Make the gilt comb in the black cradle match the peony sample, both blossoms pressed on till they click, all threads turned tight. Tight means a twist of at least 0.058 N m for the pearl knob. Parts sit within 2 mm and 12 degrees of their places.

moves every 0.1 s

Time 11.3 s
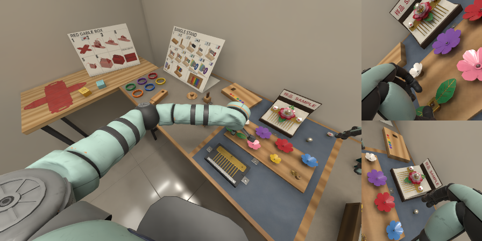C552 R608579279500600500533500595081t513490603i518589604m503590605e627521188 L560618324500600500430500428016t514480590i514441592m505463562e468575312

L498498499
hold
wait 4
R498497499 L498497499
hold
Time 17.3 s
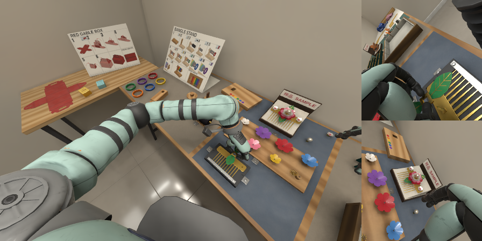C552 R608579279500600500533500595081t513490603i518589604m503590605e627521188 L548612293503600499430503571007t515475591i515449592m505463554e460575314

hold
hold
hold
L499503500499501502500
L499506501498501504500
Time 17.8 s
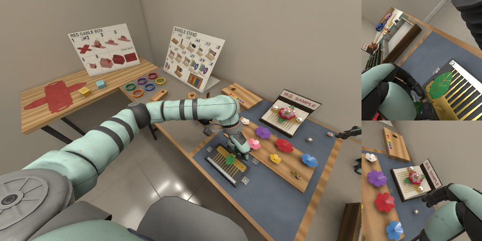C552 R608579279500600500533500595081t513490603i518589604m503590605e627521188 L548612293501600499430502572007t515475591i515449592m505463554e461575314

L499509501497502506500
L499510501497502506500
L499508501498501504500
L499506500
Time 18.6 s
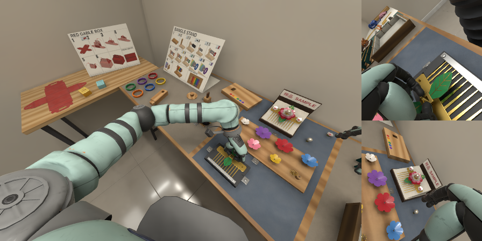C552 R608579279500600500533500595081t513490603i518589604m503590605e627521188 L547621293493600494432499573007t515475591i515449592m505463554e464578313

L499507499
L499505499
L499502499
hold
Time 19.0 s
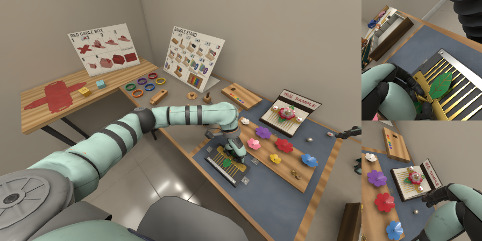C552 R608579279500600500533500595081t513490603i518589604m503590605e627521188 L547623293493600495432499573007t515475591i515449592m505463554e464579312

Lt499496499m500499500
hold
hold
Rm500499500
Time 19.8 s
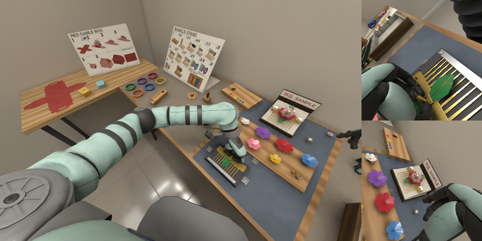C552 R608579279500600500533500595066t513490603i515589604m504546587e627521188 L547623293493600495432499573007t514476591i515450592m505462554e464579312

Ri498500500m502483468
hold
hold
hold
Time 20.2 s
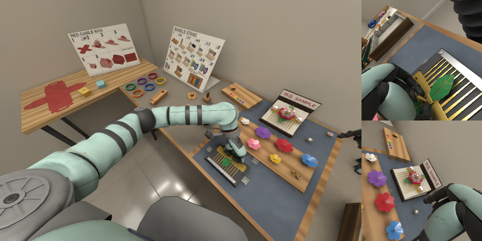C552 R608579279500600500533500595061t513490603i513589604m505537563e627521188 L547623293493600495432499573007t514476591i515450592m505462554e464579312

Rt500505501i500495501m500500499 Lt500498499i500502499
Rt500511501i500489501 Lt501500500i500501500
Rt500508501i500492501 Lt500501500i500499500
Rt500506500i500494500 Lt500502500i500498500
Rt500501500 Lt499503500i499497500
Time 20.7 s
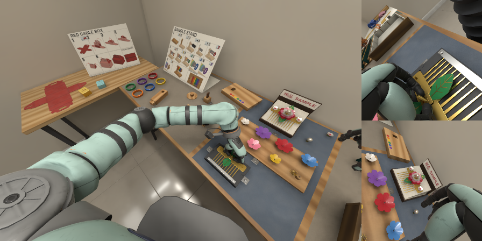C552 R608579279500600500533500595047t513499605i513579605m505537563e627521188 L547623293493600495432499573008t514476591i515449592m505462554e464579312

Rt500508501i500491501m500500499 Lt499505500i499493500m500501503
Rt500503500i500499500m500499500 Lt500503500m500500505
Rt500508500i500492500m500500499 Lt500501499m500500505
Rt500499500i500503500m500500501 Lm500500505
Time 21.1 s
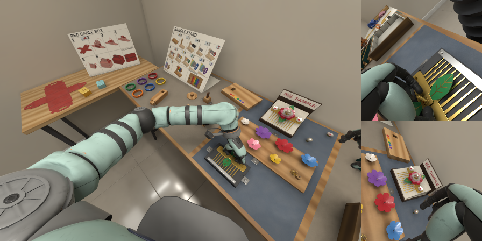C552 R608579279500600500533500595039t513504605i513574606m505536562e627521188 L547623293493600495432499573015t514480591i514442592m505463559e464579312

Rt500498500
R498500502500499500500 L499495500
R498503505500498500500 L499489500
R498510511501495500500 L499481499m500500501
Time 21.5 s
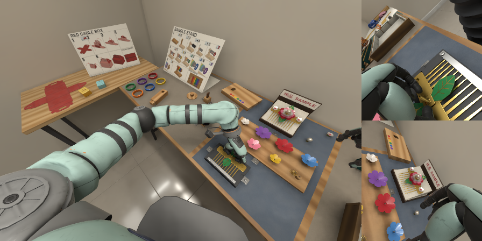C552 R608580280500600500531500595042t513502605i513577606m505537563e627522190 L548621293493600495432499573015t514480590i514442592m505463562e464578312

R498517519501491500500m500500499 L499473499
R498523526500488500500 L496468500500499500500
R497528532500487499500 L492467503500497500500
R496531534501486499500 L481470507500493500500
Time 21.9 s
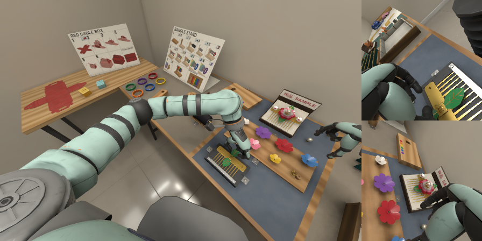C552 R608589290499600500518500598042t513502605i513577606m505537562e632532201 L547610294493600495431499572015t514480590i514442592m505463562e462571316

R496532531500486500500 L465476514501486500500
R496531525501489500500e502524528 L454482518502482500500
R496530517501492499500 L450484519502480500500e442491502
R498528509501495499500 L450484518501480500500
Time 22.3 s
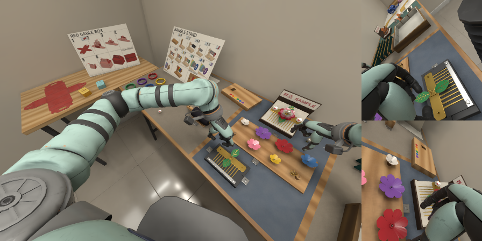C552 R607605303500600500498500600042t513502605i513577606m505537562e633543212 L529600301495600496415498552015t514480590i514442592m505463562e440565318

R499525504 L451485519501480500500
R500519502 L451484519501480501500
R499513500500500500500 L451485519501480501500
R499506499 L451485520501479500500
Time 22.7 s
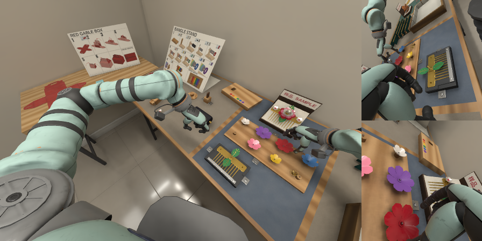C552 R607614304500600500496500600042t513502605i513577606m505537562e633549215 L511594308496600497404497528015t514480590i514442592m505463562e415558313

R499501499 L450484520501479500500
L451484519501480500500
L452484519502480500500
L452484519501480500500
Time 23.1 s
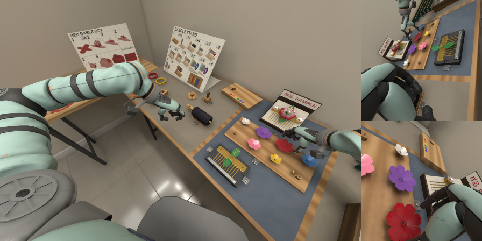C552 R607615304500600500496500600042t513502605i513577606m505537562e634549215 L487587319498600498400498493015t514480590i514442592m505463562e394546300

L451484519501480500500
L452485519501480500500
L454485518501481500500
L460487516501483500500
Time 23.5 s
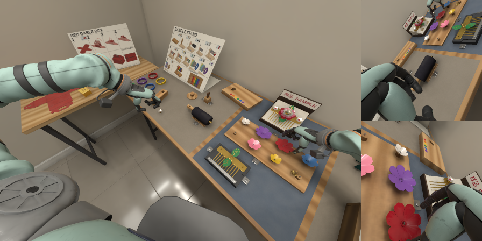C552 R607615304500600500496500600042t513502605i513577606m505537562e634549215 L466580327500600499407499463015t514480590i514442592m505463562e383530282

L467489513501486500500
L476494509500490500500
L487501504500495500500
L494503502500498500500
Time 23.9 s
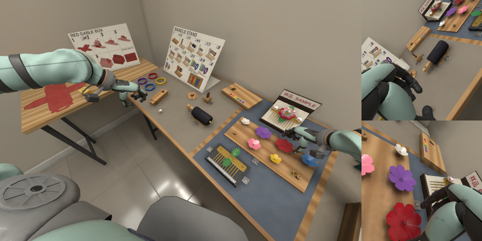C552 R607615305500600500496500600042t513502605i513577606m505537562e634549215 L456579332500600500414500449015t514480590i514442592m505463562e382521273

hold
L499499499
hold
hold
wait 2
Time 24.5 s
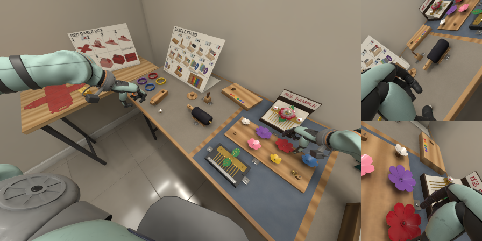C552 R607615304500600500496500600042t513502605i513577606m505537562e634549215 L455579332500600499414500449015t514480590i514442592m505463562e382521273

R500499499 L501499498
hold
hold
hold
R501502499
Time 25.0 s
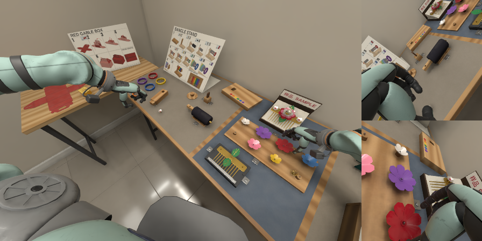C552 R607615304500600500496500600042t513502605i513577606m505537562e634549215 L456579332500600500414500449015t514480590i514442592m505463562e382521273

R501506499
R501509499
R500510499
R499508499
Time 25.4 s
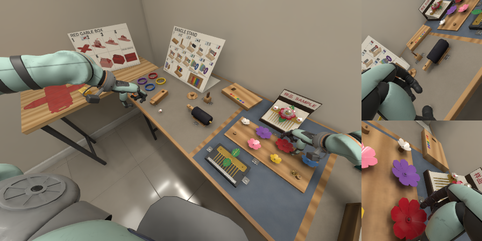C552 R607620304500600500496500600042t513502605i513577606m505537562e634551216 L456579332500600499414500449015t514480590i514442592m505463562e382521273

R500505499
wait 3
Rt500503500i500497500
hold
Rt500503500
Rt500503500i500497500
Rt500503500
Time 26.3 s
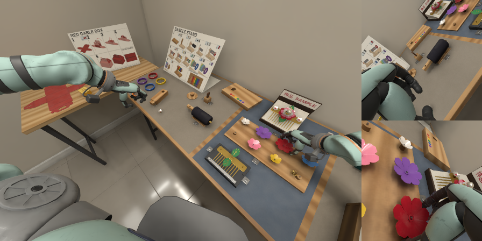C552 R607621304500600500496500600037t513505605i513573606m505537562e634552216 L456579332500600499414500449015t514480590i514442592m505463562e382521273

Ri499497500
Rt500503500i500497500
Rt500503500
Ri500497500
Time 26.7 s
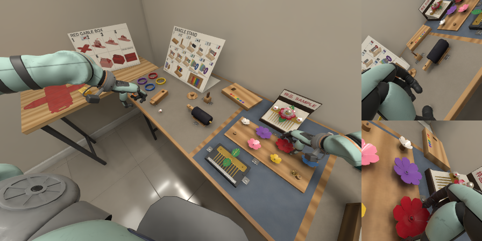C552 R607621304500600500496500600033t513508605i513571606m505537562e634552216 L456579332500600499414500449015t514480590i514442592m505463562e382521273

Rt500501500i500499500
Rm500500499
Rt500501500i500498500m500500498
hold
Rm500500498
Rt500502500
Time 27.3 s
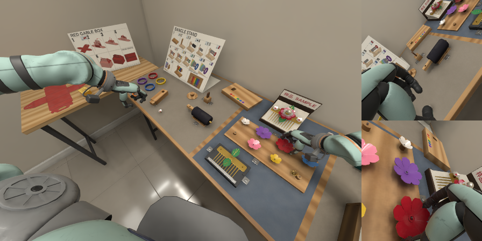C552 R607621304500600500496500600033t513508605i513570606m505537560e634552216 L456579332500600499414500449015t514480590i514442592m505463562e382521273

R499496499
R499490499
R500482499
R500475499
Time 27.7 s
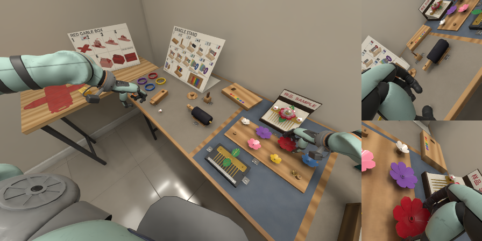C552 R607617304500600500496500600033t513508605i513570606m505537559e634550215 L455579332500600499414500449015t514480590i514442592m505463562e382521273

R500470499
R500469499
R494471498500502500500
R484474496500506500500
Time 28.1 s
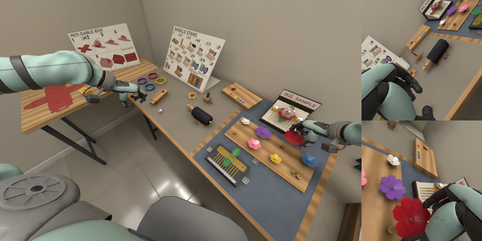C552 R605603304500600500499500600033t513508605i513570606m505537559e634544214 L455579332500600499414500449015t514480590i514442592m505463562e382521273

R472481493500510501500
R462490491501515501500
R456497490501517501500
R454499489501518501500
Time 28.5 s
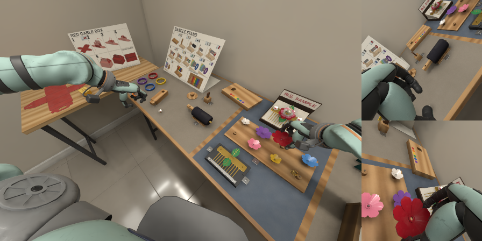C552 R589600300499600501521499598033t513508605i513570606m505537559e633545219 L456579332500600500414500449015t514480590i514442592m505463562e382521273

R455499489501518501500
R455499490500517502500e486497547
R454499490500517502500e476467558
R455498489500517502500e465454562 L499499499
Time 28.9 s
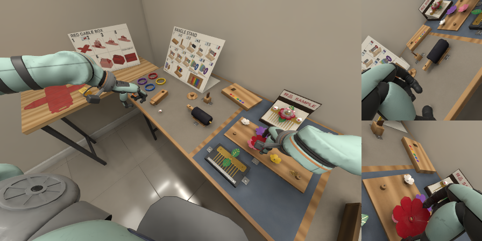C552 R568601297497600503546499589033t513508605i513570606m505537559e627542240 L456580332500600500414500449015t514480590i514442592m505463562e382521273

R457498489500517501500e459466559
R458499489500517501500e452478555
R464503491500515501500e454484545
R475511493499511501500e464494531
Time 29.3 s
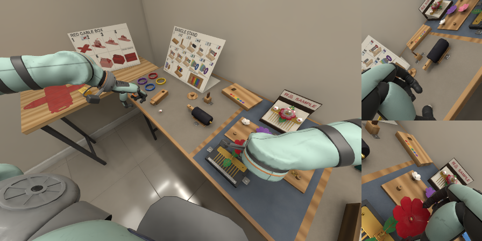C552 R552602293497600504565499576033t513508605i513570606m505537559e608530263 L456580332500600499414500449015t514480590i514442592m505463562e382521273

R485515495500506501500e476502520
R494513497500503501500e488503510
R499508498e495502504
hold
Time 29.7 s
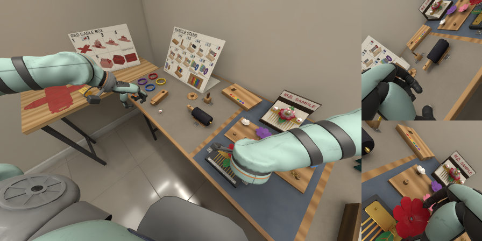C552 R549608292496600504569500573033t513508605i513570606m505537559e600530269 L456580332500600500414500449015t514480590i514442592m505463562e382521273

hold
hold
hold
hold
R500500499500505500500e493498504
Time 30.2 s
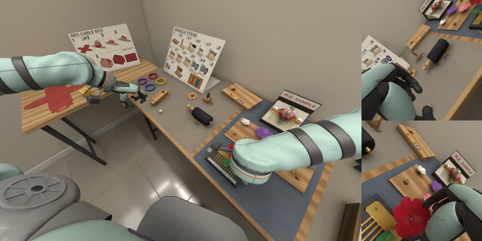C552 R549607292496600504569500572033t513508605i513570606m505537559e600530269 L456580332500600499414500449015t514480590i514442592m505463562e382521273

R500502499500511500500e489495507
R500503498500515500500e486495508
R499503498500517500500e483496509
R499503498499518500500e485497508
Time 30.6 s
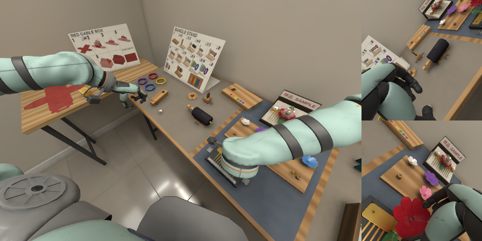C552 R549609292497600505582500557033t513508605i513570606m505537559e594528273 L456580332500600499414500449015t514480590i514442592m505463562e382521273

R500503498499518500500e486499507
R500503498500518500500
R499504498500518501500
R499503499500518501500t501502500
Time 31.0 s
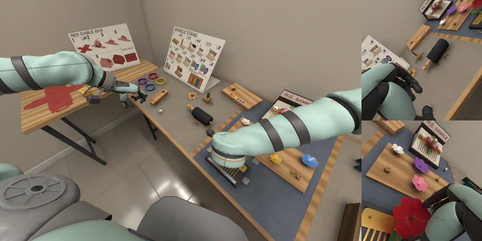C552 R548611291497600505595501532033t513508605i513570606m505537559e589529275 L456580332500600499414500449015t514480590i514442592m505463562e382521273

R500503499500518500500
R500503498500518500500
R499503498500517500500t500502500
R499504498500516500500
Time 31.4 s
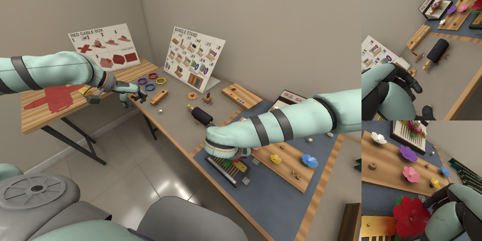C552 R548613291499600505600501502033t514508605i513570606m505537559e587534277 L456580332500600499414500449015t514480590i514442592m505463562e382521273

R500504498500514501500
R501505498500508501500
R501506499500503500500
R500507499
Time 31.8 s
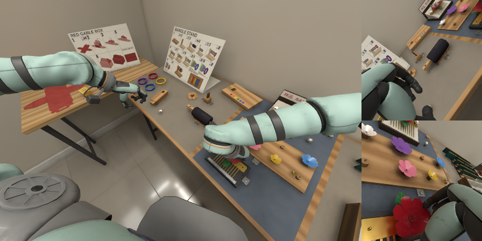C552 R547616291499600505600501491033t513508605i513570606m505537559e587538277 L456580332500600499414500449015t514480590i514442592m505463562e382521273

R500507499
R501507499
R501506499
R500503499
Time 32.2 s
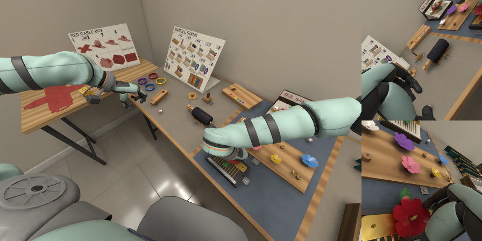C552 R548620291499600505600501491033t513508605i513570606m505537559e586540278 L456580332500600499414500449015t514480590i514442592m505463562e382521273

hold
hold
hold
Rt500501500i500499500
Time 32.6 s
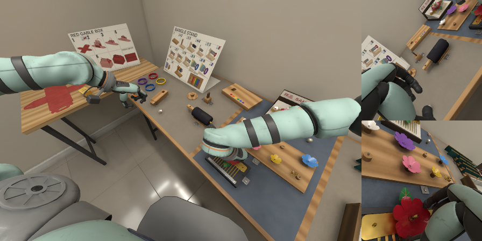C552 R547620291499600505600501491033t513508605i513570606m505537559e586541278 L456580332500600499414500449015t514480590i514442592m505463562e382521273

R501499499t500499500i500501500
Rt500498500i500502500
Rt500497500i500502500
Rt500497500i500503500
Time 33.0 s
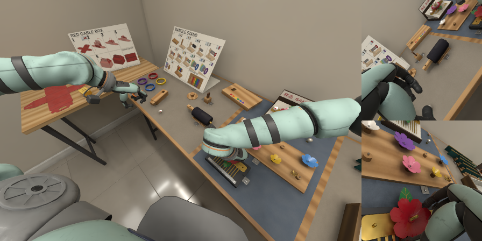C552 R548620291499600505600501491036t513506605i513572606m505537559e586541278 L456580332500600499414500449015t514480590i514442592m505463562e382521273

Rt500497500
Ri500502500m500500502
R501498499
R501494499i500501500m500500502
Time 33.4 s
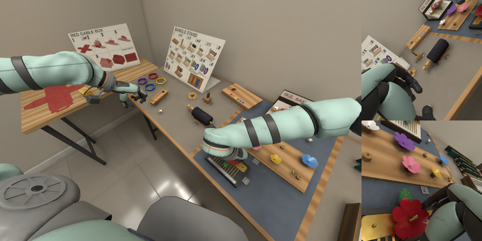C552 R548619291499600505600501491039t513504605i513574606m505537561e586540278 L456580332500600499414500449015t514480590i514442592m505463562e382521273

R500489498
R500484499498500500500m500500501
R500480499497500499500t499499500
R501484499497500499500
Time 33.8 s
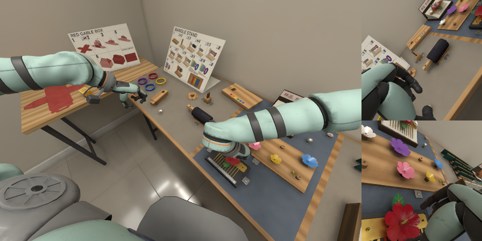C552 R547613291500600502600500492040t513503605i513575606m505537562e586536277 L456580332500600499414500449015t514480590i514442592m505463562e382521273

R501490500498500499500
R501494499
R500497499
hold
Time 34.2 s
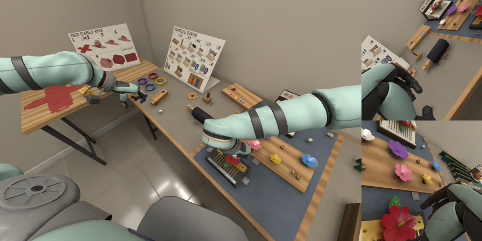C552 R547611291500600500600500492041t513502605i513575606m505537562e586533277 L456580332500600499414500449015t514480590i514442592m505463562e382521273

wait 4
R502499498
hold
hold
hold
Ri500501500
Rt500497500i500505500
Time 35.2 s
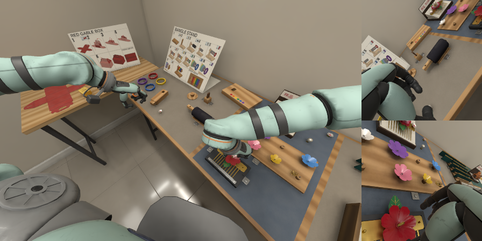C552 R548611291500600500600500491041t512502605i513575606m505537562e586534277 L456580332500600499414500449015t514480590i514442592m505463562e382521273

Rt500492500i500509499
Rt500489499i500512498
Rt500490498i500510498
Ri500506499
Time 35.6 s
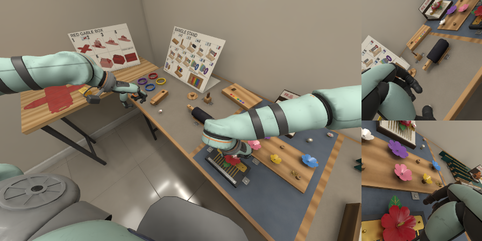C552 R548611291500600500600500491059t512491604i513589604m505537562e586533277 L456580332500600499414500449015t514480590i514442592m505463562e382521273

hold
hold
hold
R505498502t500509500i500495501
R511498505t500513496i500490498
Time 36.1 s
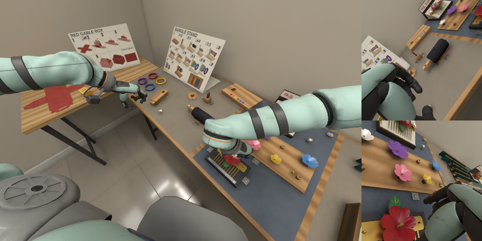C552 R548611291500600500600500491060t512490603i513589604m505537562e586533277 L456580332500600499414500449015t514480590i514442592m505463562e382521273

R519497509500499500500t500516489i500488494e514499494
R528495514500498500500t500513488i500489490
R535495518500497500500t500504494i500491488
R538495521500497500500t500503496i500497494
